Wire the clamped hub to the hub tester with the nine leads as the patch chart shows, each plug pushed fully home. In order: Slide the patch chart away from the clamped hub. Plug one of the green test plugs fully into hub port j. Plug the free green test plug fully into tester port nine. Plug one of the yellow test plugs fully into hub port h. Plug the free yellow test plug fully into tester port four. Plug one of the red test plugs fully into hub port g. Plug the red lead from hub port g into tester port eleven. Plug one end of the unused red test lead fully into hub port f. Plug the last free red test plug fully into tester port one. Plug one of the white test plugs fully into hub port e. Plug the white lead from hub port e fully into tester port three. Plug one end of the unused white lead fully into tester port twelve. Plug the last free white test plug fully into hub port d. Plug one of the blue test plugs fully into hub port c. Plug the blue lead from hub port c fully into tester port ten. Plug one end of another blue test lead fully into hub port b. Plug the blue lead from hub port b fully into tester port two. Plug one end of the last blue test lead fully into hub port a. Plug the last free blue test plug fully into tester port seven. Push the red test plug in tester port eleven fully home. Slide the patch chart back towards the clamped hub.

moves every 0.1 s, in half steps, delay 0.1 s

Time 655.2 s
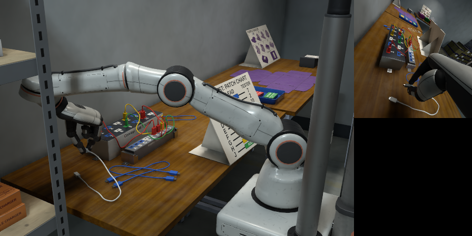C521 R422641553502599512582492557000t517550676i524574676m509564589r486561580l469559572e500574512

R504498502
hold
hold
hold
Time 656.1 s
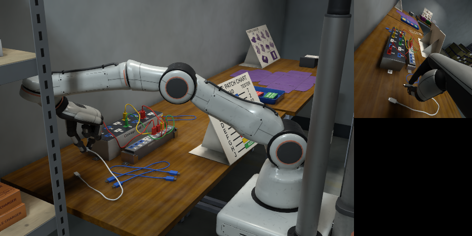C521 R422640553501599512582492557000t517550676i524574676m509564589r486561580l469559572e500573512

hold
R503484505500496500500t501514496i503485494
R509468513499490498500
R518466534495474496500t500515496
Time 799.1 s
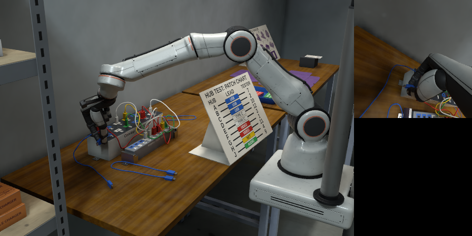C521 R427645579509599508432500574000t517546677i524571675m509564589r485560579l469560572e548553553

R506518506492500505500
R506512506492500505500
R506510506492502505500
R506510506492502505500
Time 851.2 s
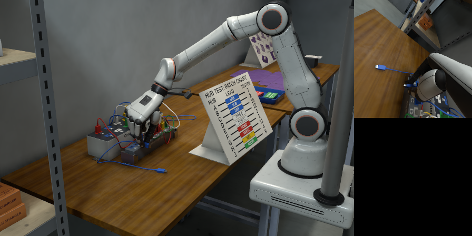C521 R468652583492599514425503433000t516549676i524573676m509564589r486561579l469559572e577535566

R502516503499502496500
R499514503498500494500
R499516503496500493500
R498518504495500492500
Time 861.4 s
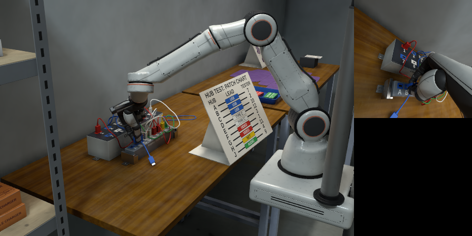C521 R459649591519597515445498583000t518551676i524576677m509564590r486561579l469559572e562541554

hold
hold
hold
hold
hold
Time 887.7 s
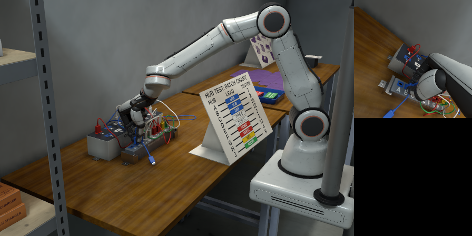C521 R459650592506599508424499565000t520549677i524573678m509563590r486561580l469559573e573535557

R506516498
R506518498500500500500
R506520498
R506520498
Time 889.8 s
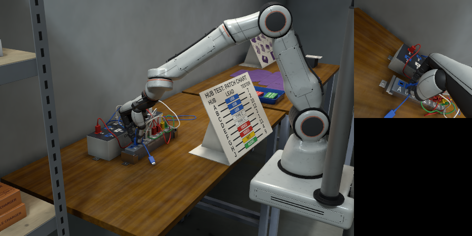C521 R459650591505599510424497565000t520549677i523574679m509564589r486561580l469559572e574535557

Ri504476491
Rt502524493
Ri498478491
R503498501500500500500
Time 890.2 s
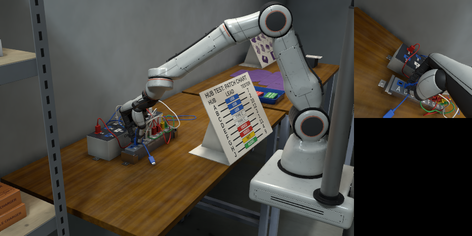C521 R460650592505599510424497565000t523549677i531573679m509564589r486561580l469559572e574535557

hold
R503498501
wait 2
R503498498t500518494i498483493m500499503r500499502l501500502
R504498495t500506497i497497497m500498509l501499504
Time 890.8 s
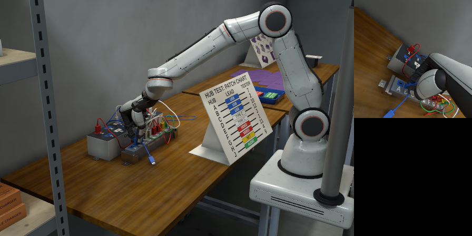C521 R459650592505599510424497565000t522549678i528573679m509564589r486561580l469559573e574535557

R504498495t500496499i496513500m500499509r500498507l500499507
Rt501493499i497519500m500498511r500497512l501497509
Rt501493500i497516499m500500504
Rt500496500i498506499m500500503l501498504
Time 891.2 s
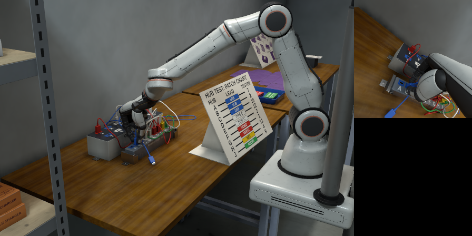C521 R460650591505599510424497565009t521545676i523589679m509562601r486557590l470556582e574535556

Ri499499500m500500504l500500502
Rt500501500m500501504
Rt500501500i500498500m499500505l500500501
R504500502
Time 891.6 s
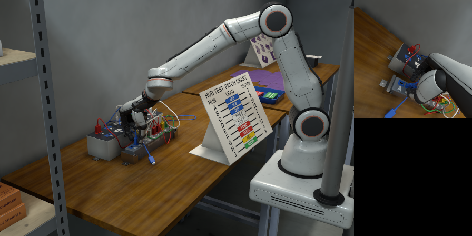C521 R460650591505599510424497565012t521543676i521591678m509562605r486557594l470556584e574535556

hold
R503498501
R502496499m500501501
R502494499
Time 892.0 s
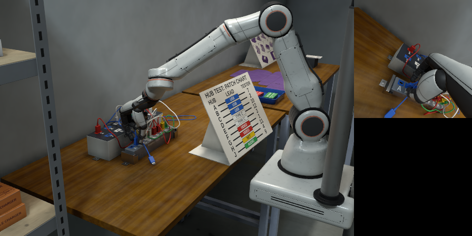C521 R460650591505599510424497565011t522543676i522590678m508561607r486557594l469555585e574535556

R499490498m500501500
R498482497
R497472495
R496464493m500500499
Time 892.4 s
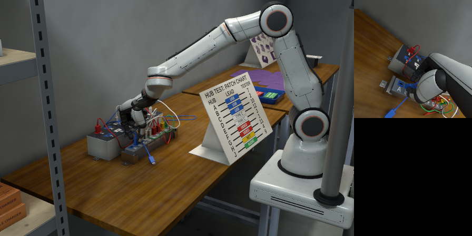C521 R459647590505599510424497565011t521543676i522590678m509562607r486557594l469555585e575534556

R493450490
R495434489
R495420492
R496414493
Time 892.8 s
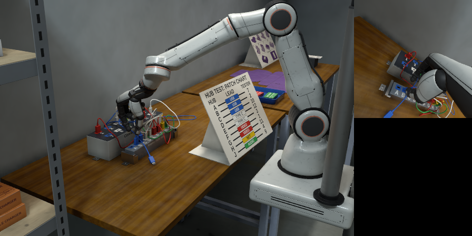C521 R457635588505599510424497565011t521543676i522590678m509562606r486557594l469555585e579533555

R498422494499498498500
R499436496
R502460499
hold
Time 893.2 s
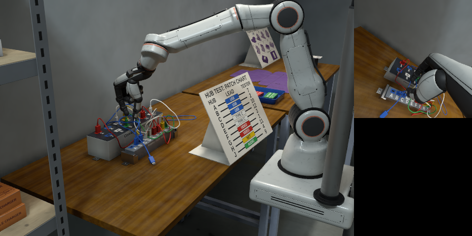C521 R456620587505599510423497564011t521543676i522590678m509562606r486557594l469555585e582532554

R503498501i501500500
R501500502m499500500
hold
hold
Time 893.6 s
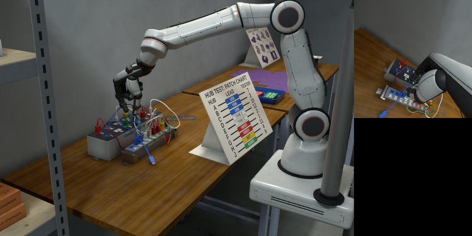C521 R456619587505599510423498564011t521543676i523589678m508562606r486557594l469555585e582532555

hold
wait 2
R511498488501486502500t500496500i500504500
R522500471499470503500
R535500455498454501500
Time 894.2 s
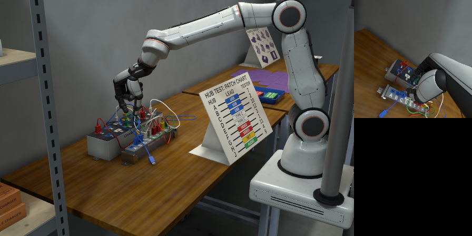C521 R458620584503599510417497555015t521541676i523592678m508562606r486557594l469555585e586531554

R538498449497444499500
R532484462497444499500
R521470484496452498500m499499499
R514464496496456498500
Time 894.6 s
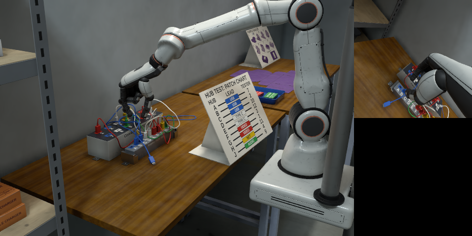C521 R464617576500599511402498519017t521540676i523593678m508562606r486557594l469555585e596528554

R511468502496458498500
R511472505495456496500m499500500
R508476509495456496500
R508492509495454496500i501500500
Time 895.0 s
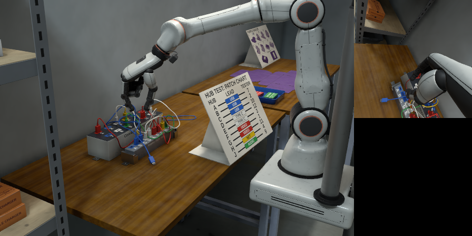C521 R466611577500599510401501486017t521539676i524593678m507562606r486557594l469555585e597528555

R508510509495452496500
R507544507496454498500m499500500
R505578508498464497500i501501500
R506606506498470497500
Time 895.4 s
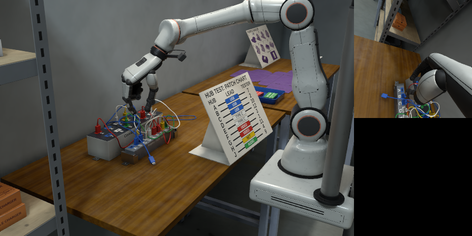C521 R467620578499600509411503455017t521539676i525592678m506562606r486557594l469555585e589530559

R506614506498472497500i501501500
R507610503499476498500m499500500
R505602504500482500500
R505576504500488500500
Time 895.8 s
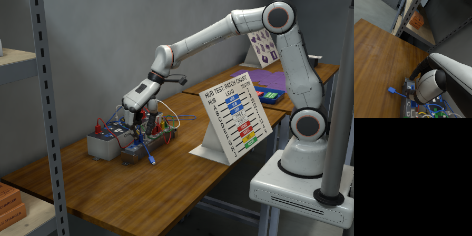C521 R467644579500600509421505440017t521539676i526593678m505562606r486557594l469555585e578534564

R506550501
R503522501
R502506499i501500500m499500500
hold
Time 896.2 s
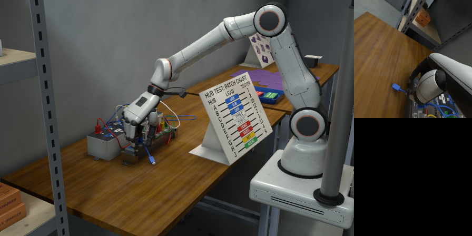C521 R467652579500600509422505438017t521539676i527593678m505562606r486557594l469555585e574536566

R503498501
hold
R515500497499498503500
R530506495498496504500m499500500
R539514494498494504500
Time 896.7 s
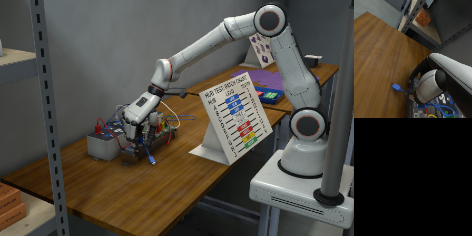C521 R469652579499600508423504437017t521539676i528593678m504562606r486557594l469555585e576535565

R538522492498494504500
R528528491
R516528492497502499500i501500500m499500500
R507524496
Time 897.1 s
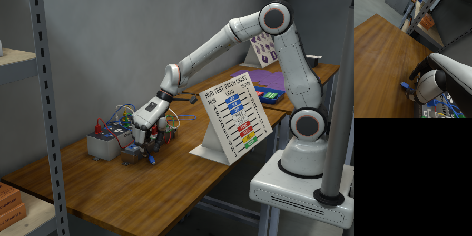C521 R475658577496600507424502435017t521539676i528593678m504562606r486557594l469555585e578534565

R503520498500500500500
R502514499m499500500
R503510501
R501506502i500501500
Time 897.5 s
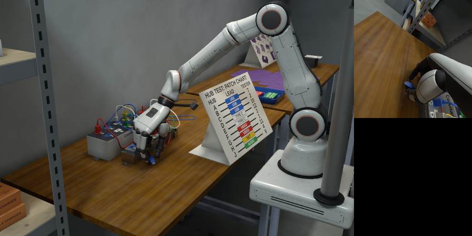C521 R476662576497600506424502435017t521539676i529593678m503562606r486557594l469555585e576535566

Rm499500500
Ri500501500
Rm498500500
Ri501500500
hold
Rt500504500i499501500m499500500
